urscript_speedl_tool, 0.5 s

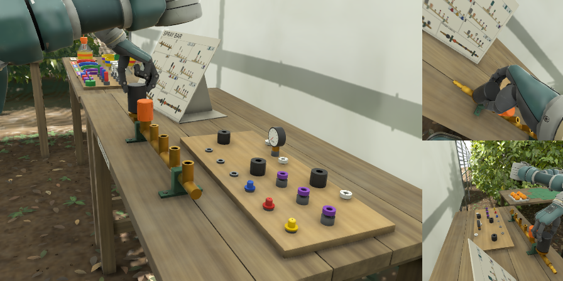R -199 226 1030, 0 100 0, 88 0 48, 44, tips 15 17 124, 24 76 125, 6 76 125, -10 40 59, -21 39 54. Base. Camera 369, 1 34 94, 100 -4 0

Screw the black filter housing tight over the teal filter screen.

speedl(in_tool([0.001, 0.000, -0.002, 0.00, 0.01, 1.96]), a=5)
rq_move(176)
set_thumb([0.000, 0.000, 0.000])
set_index([0.001, 0.002, 0.000])
set_middle([0.000, 0.000, 0.000])
set_ring([0.000, 0.001, -0.002])
set_little([-0.001, 0.003, -0.004])
set_base([0.000, 0.000, 0.000])
